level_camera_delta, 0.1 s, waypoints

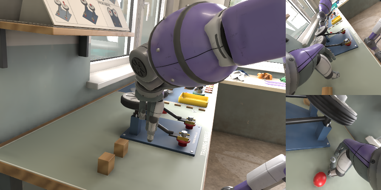R 61 353 963, 0 100 0, -90 0 -43, 18, tips 17 24 107, 17 70 107, 6 43 74, -10 40 66. L 46 246 541, 0 100 0, -7 0 -100, 45, tips 15 -17 125, 24 -77 125, 7 -77 125, -10 -40 66. Base. Camera 349, 3 27 96, 99 -10 0

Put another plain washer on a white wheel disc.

R501501501499501500494t500504500i500495500m500500500r500500500 L500501501500500500501t500500500i500500500m500499500r500500500 B500500500
